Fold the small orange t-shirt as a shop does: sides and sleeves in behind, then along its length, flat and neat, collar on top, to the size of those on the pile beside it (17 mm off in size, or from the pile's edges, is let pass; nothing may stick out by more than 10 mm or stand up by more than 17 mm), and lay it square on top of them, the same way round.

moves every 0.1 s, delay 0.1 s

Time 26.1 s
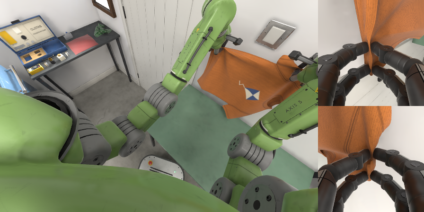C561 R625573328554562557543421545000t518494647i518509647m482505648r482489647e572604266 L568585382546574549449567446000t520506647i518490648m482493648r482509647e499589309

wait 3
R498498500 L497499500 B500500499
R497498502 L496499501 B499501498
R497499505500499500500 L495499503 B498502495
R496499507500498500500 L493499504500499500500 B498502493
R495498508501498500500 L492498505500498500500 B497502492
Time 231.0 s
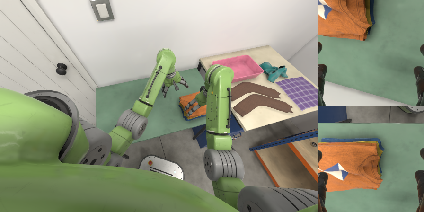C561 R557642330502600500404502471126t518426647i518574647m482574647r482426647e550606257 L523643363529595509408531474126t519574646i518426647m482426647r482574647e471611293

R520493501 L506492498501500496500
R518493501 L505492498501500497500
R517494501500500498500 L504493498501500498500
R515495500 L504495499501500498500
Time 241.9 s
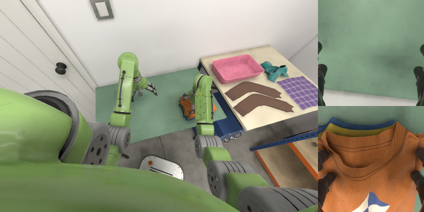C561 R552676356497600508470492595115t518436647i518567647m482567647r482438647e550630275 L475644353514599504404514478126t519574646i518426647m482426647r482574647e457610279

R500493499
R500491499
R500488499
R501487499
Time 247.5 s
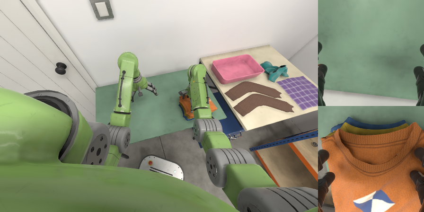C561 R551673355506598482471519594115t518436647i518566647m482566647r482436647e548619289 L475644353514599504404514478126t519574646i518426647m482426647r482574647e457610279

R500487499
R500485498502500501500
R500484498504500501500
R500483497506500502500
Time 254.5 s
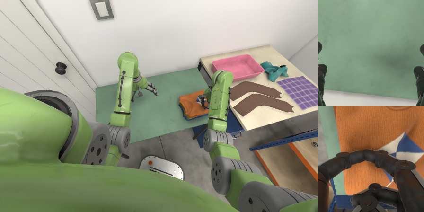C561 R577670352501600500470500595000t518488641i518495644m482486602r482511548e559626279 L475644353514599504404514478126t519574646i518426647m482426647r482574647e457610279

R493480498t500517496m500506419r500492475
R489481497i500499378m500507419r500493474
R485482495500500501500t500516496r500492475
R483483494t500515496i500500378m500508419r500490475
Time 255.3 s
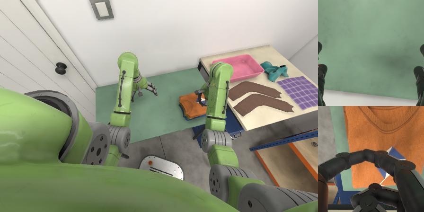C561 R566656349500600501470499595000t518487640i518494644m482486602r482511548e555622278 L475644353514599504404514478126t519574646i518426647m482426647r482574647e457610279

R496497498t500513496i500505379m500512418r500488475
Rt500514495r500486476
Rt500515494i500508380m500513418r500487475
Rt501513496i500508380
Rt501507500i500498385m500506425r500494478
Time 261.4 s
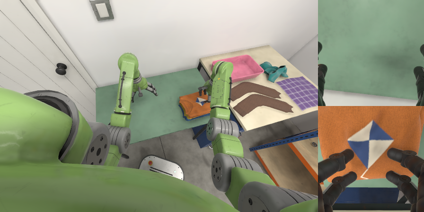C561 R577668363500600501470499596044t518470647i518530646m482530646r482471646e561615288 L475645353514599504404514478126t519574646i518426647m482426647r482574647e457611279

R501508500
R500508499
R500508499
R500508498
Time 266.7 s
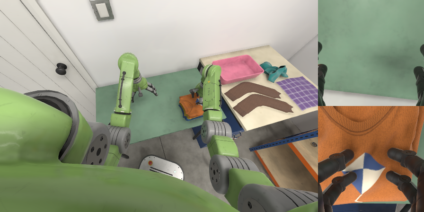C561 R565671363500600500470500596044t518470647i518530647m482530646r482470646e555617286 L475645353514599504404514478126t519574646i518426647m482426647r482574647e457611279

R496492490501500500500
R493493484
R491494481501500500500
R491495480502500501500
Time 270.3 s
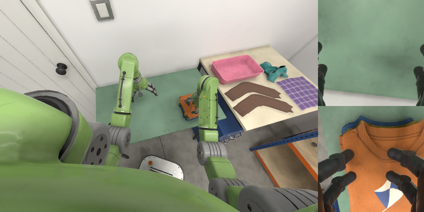C561 R555670346498600505470495595044t518470647i518530647m482530646r482470647e551628268 L475645353514599504404514478126t519574646i518426647m482426647r482574647e457611279

hold
hold
R499498500t500497500i500503499m500503500r500498499
R499496501t500492500i500508499m500508500r500492499
R498494502499500499500t500487500i500514500m500514500r500487500
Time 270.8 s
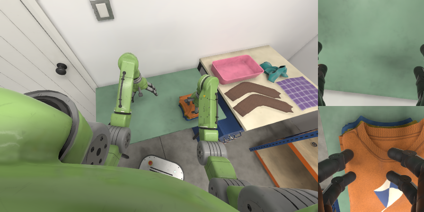C561 R555669346498600505470495595050t518467647i518533646m482532646r482467646e551627268 L475645353514599504404514478126t519574646i518426647m482426647r482574647e457611279

R498493503t500484500i500517500m500517500r500483500
R497492504t500483500i500518500m500518500r500482500
R497491504499500500500t500482500i500518500m500518500r500482500
R497490505t500483500i500518500m500518500r500482500
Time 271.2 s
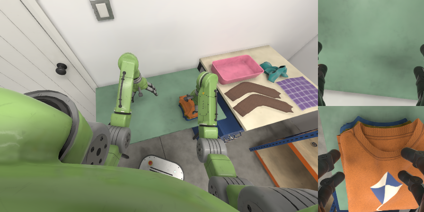C561 R554666348499600503470497595092t518446647i518554647m482554647r482446647e550625271 L475645353514599504404514478126t519574646i518426647m482426647r482574647e457611279

R498490505499500500500t500483500i500518500m500518500r500482500
R497490505t500486500i500514500m500514500r500486500
R497490504499500500500t500493500
R497490504499500499500t500497500m500503500
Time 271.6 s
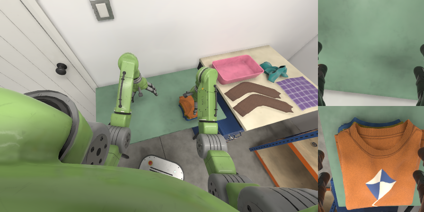C561 R552662350499600502470498596126t518427647i518574647m482573647r482426647e550622275 L475645353514599504404514478126t519574646i518426647m482426647r482574647e457611279

R497491504
R497492504499500500500
R498492503
R499494502
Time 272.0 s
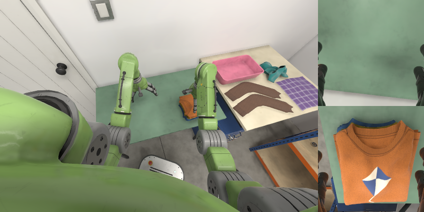C561 R551658352500600500470500595126t518426647i518574647m482574647r482426647e549619278 L475645353514599504404514478126t519574646i518426647m482426647r482574647e457611279

R499496501
R499497501
hold
hold
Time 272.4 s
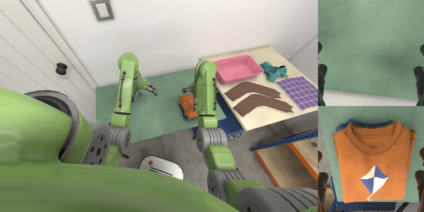C561 R551657353500600500470500596126t518426647i518574647m482574647r482426647e549618279 L475645353514599504404514478126t519574646i518426647m482426647r482574647e457611279

hold
R501497496
R502495493501500500500
R503493491502499500500
R503492489502498501500
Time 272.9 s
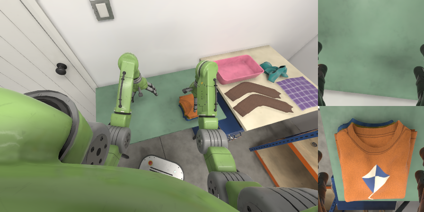C561 R551656351500600502470498595126t518426647i518574647m482574647r482426647e549618277 L475645353514599504404514478126t519574646i518426647m482426647r482574647e457611279

R503490488503498501500
R504490487503499501500
R504489486503499501500
R504489485503498501500
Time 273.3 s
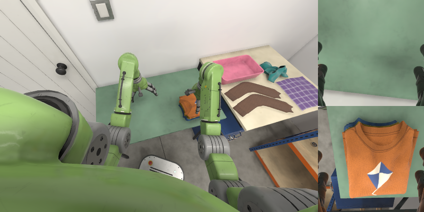C561 R553651346498600507468493594126t518426647i518574647m482574647r482426647e550619271 L475645353514599504404514478126t519574646i518426647m482426647r482574647e457611279

R504489485503498501500
R505489486503498501500
R504489486503498501500
R504489486503498501500
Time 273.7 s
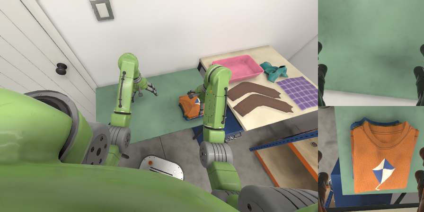C561 R555647340496599512465487593126t518426647i518574647m482574647r482426647e551619264 L475645353514599504404514478126t519574646i518426647m482426647r482574647e457611279

R504491488502499501500
R503492490502499500500
R502493491502499500500
R502494493
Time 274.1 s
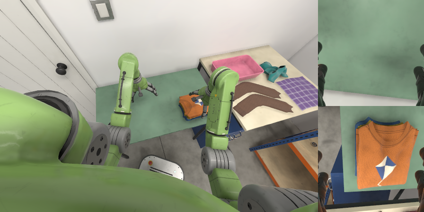C561 R556643336495599516463483591126t518426647i518574647m482574647r482426647e551619259 L475645353514599504404514478126t519574646i518426647m482426647r482574647e457611279

R501497495
R500499498500500500500
hold
hold
hold
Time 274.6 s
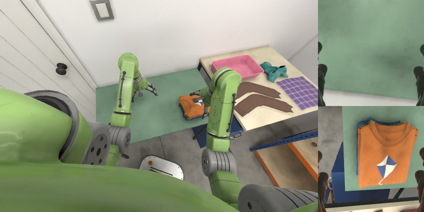C561 R556642335495599516463483591126t518426647i518574647m482574647r482426647e551619258 L475645353514599504404514478126t519574646i518426647m482426647r482574647e457611279

hold
R499500501499500500500
R499502505498500500500
R498503508497500499500
R497504508497500499500e499493511
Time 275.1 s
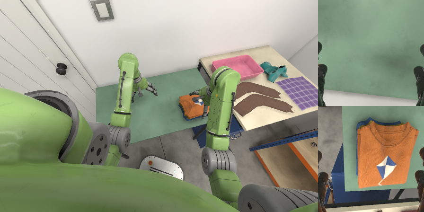C561 R556643337495599514463485592126t518426647i518574647m482574647r482426647e551618262 L475645354514599504404514478126t519574646i518426647m482426647r482574647e457611280

R497504509497501499500e499491511 Le500500500
R497504511496501498500
R496505511496501498500
R496505512496501498500
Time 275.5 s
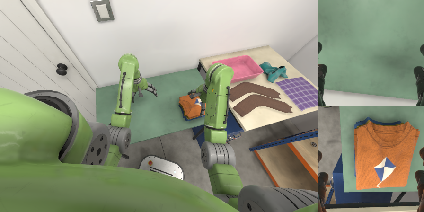C561 R554646342498600508464492593126t518426647i518574647m482574647r482426647e551615267 L475646353514599504404514478126t519574646i518426647m482426647r482574647e457612279

R496507513495501498500
R496507514494501498500
R496508514494501498500
R495508514494501498500
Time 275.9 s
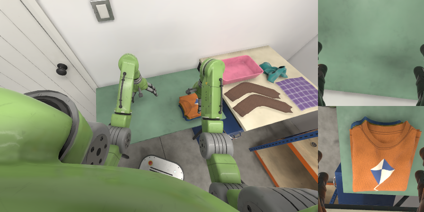C561 R553650348501600498465502594126t518426647i518574647m482574647r482426647e550612277 L475646353514599504404514478126t519574646i518426647m482426647r482574647e457612279

R495509514494501498500
R495510514493502498500
R495511513494501498500
R495511513495501497500
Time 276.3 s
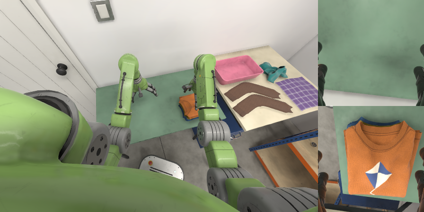C561 R551654354504599487468514594126t518426647i518574647m482574647r482426647e548608287 L475646353514599504404514478126t519574646i518426647m482426647r482574647e457612279

R495513513496501498500
R495514514496501498500
R495514514496501498500
R496514512496501498500
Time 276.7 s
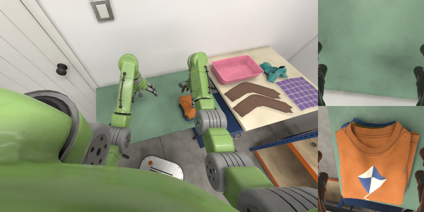C561 R548661360507597478470523593126t518426647i518574647m482574647r482426647e546604298 L475646353514599504404514478126t519574646i518426647m482426647r482574647e457612279

R497515510496501498500
R497515507496501498500
R498514503498501499500
R500514500
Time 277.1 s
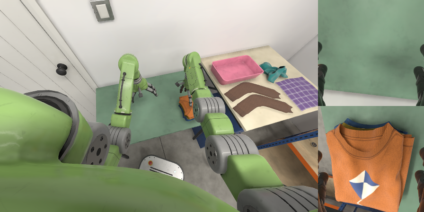C561 R547667364510595471472531591126t518426647i518574647m482574647r482426647e545597306 L475646353514599504404514478126t519574646i518426647m482426647r482574647e457612279

R501515498500500500500
R502514497 L501499498
R501511497
R501508496
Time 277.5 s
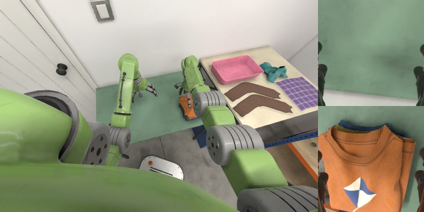C561 R547674364510595470472532591126t518426647i518574647m482574647r482426647e544595308 L475646353514599504404514478126t519574646i518426647m482426647r482574647e457612279

R502504495
R503502493
R502501492
R502500492
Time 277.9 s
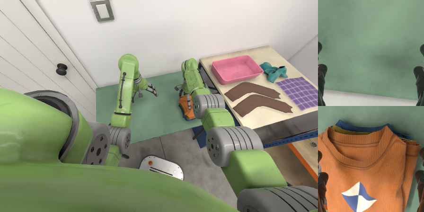C561 R548676362510595470472531591126t518426647i518574647m482574647r482426647e545600305 L475646353514599504404514478126t519574646i518426647m482426647r482574647e457612279

R502499492
R503499493
R502499493
R502499493
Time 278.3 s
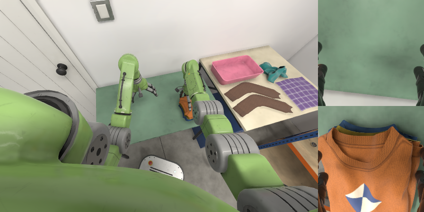C561 R549676360510595471472531591126t518426647i518574647m482574647r482426647e545605302 L475646353514599504404514478126t519574646i518426647m482426647r482574647e457612279

R502499494
R502499495
R501499495
R501499495
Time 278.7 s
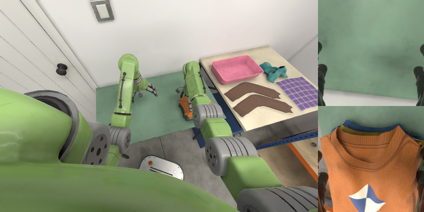C561 R549676358510595471472531591126t518426647i518574647m482574647r482426647e546607300 L475646353514599504404514478126t519574646i518426647m482426647r482574647e457612279

R502500495
R502500496
R501499497
R500499497
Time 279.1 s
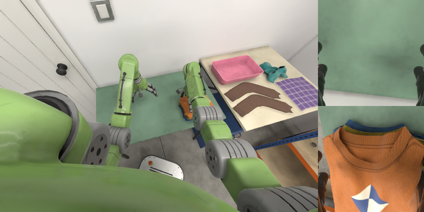C561 R550676357510595470472531591126t518426647i518574647m482574647r482426647e546608299 L475646353514599504404514478126t519574646i518426647m482426647r482574647e457612279

R500498497
R500497498
R501496499
R501494499
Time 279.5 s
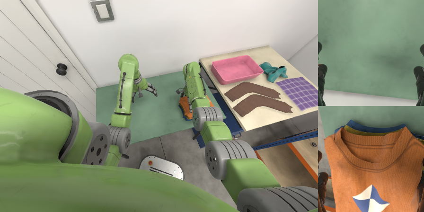C561 R549676357510595470472531591126t518426647i518574647m482574647r482426647e546608298 L475646353514599504404514478126t519574646i518426647m482426647r482574647e457612279

R500491500
R499489501
R498486504
R498483506
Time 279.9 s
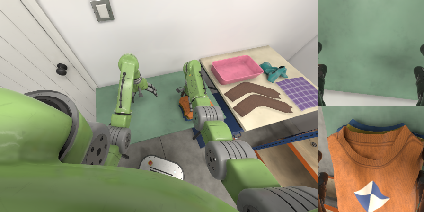C561 R549672358510595470472531591126t518426647i518574647m482574647r482426647e546606299 L475646353514599504404514478126t519574646i518426647m482426647r482574647e457612279

R498481505
R498482503
R499482503
R500483502
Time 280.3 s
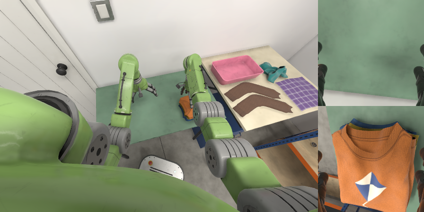C561 R548665360510595470472531591126t518426647i518574647m482574647r482426647e545601302 L475646353514599504404514478126t519574646i518426647m482426647r482574647e457612279

R500486500
R500490499
hold
hold
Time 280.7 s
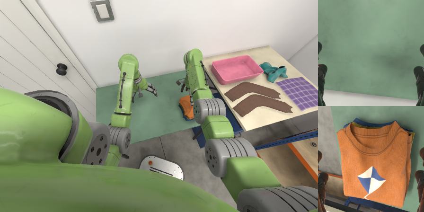C561 R548660361510595471472531591126t518426647i518574647m482574647r482426647e545599302 L475646353514599504404514478126t519574646i518426647m482426647r482574647e457612279

hold
R504499500
R508500501501500500500
R510501502
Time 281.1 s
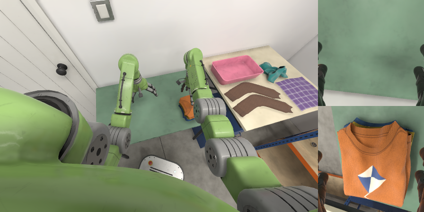C561 R549660362510595470472531591126t518426647i518574647m482574647r482426647e546599303 L475646353514599504404514478126t519574646i518426647m482426647r482574647e457612279

R511502503501500501500
R513502504
R515504504501500500500
R516504505502500500500
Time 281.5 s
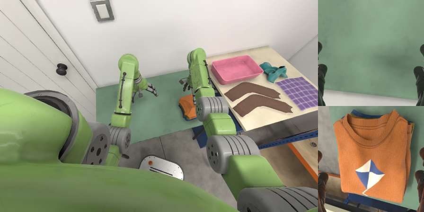C561 R554661364509595471472530591126t518426647i518574647m482574647r482426647e549598305 L475646353514599504404514478126t519574646i518426647m482426647r482574647e457612279

R515505505
R515506504502500501500
R514507504
R512508503502500500500
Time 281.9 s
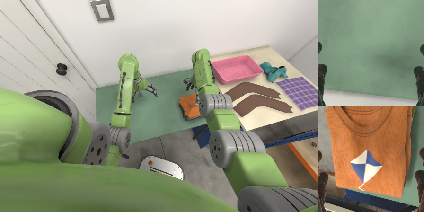C561 R561664367508596473472528592126t518426647i518574647m482574647r482426647e552596307 L475646353514599504404514478126t519574646i518426647m482426647r482574647e457612279

R510508502503500500500
R506510500
R503511499
R501513499501500501500
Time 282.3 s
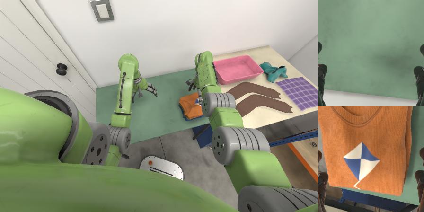C561 R564669368508597475472526592126t518426647i518574647m482574647r482426647e553596307 L475646353514599504404514478126t519574646i518426647m482426647r482574647e457612279

R501516498
R501516498
R500512497e501478510
R500507496e500491504
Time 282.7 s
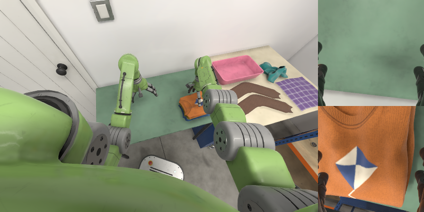C561 R565675368508597476472525592126t518426647i518574647m482574647r482426647e554589310 L475646353514599504404514478126t519574646i518426647m482426647r482574647e457612279

R501504496e500509496
R502502495e500521491
R502500492e500527488
R502499491e500523489
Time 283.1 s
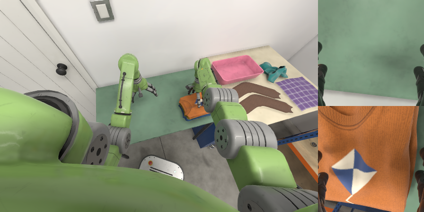C561 R565678367508597476472525592126t518426647i518574647m482574647r482426647e554597307 L475646353514599504404514478126t519574646i518426647m482426647r482574647e457612279

R502499492e500515492
R502499493e500510495
R502499493e500507496
R501499493e500505497
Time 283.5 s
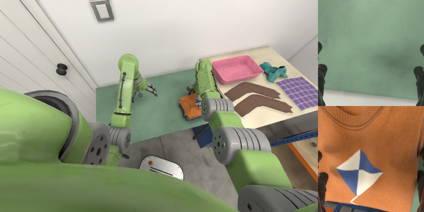C561 R566678365508597476471525593126t518426647i518574647m482574647r482426647e554603303 L475646353514599504404514478126t519574646i518426647m482426647r482574647e457612279

R501499495e500503498
R501499495e500502500
R501499496e500499499
Re500497500
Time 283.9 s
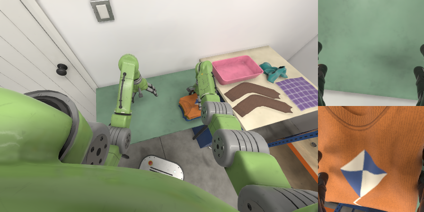C561 R566678363508597476472525593126t518426647i518574647m482574647r482426647e554605302 L475647353514599504404514478126t519574646i518426647m482426647r482574647e457612279

R500499498
R500497499
R500497499
R499496500
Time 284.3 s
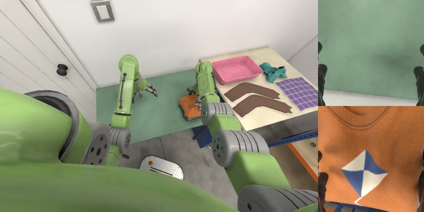C561 R566678363508597476472525593126t518426647i518574647m482574647r482426647e554605302 L475647353514599504404514478126t519574646i518426647m482426647r482574647e457613279

R499494501
R499491503
R498488504
R498485504
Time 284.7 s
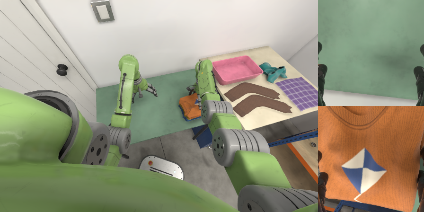C561 R566676365508597476472525593126t518426647i518574647m482574647r482426647e554602304 L475647353514599504404514478126t519574646i518426647m482426647r482574647e457613279

R497483503
R494480501
R490480497
R487481495
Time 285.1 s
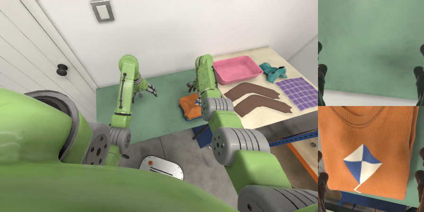C561 R563668367508597476472525593126t518426647i518574647m482574647r482426647e553602304 L475647353514599504404514478126t519574646i518426647m482426647r482574647e457613278

R485485493
R485488492
R485491492
R486493493
